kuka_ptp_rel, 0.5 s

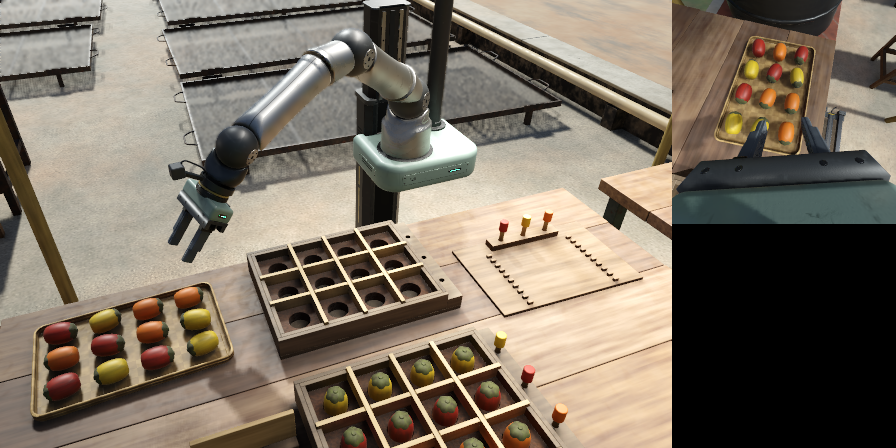R joints 52 50 -8 59 -14 38 24, 438 -687 161, 11 -60 -79, -95 -30 9, 49. Torso joints 467. Base. Camera 1297 -694 802, -76 28 -59, 36 93 -1

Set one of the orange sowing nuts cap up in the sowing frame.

PTP_REL {A1 -3.19, A2 11.95, A3 -10.81, A4 -6.44, A5 0.42, A6 -7.31, A7 19.67}
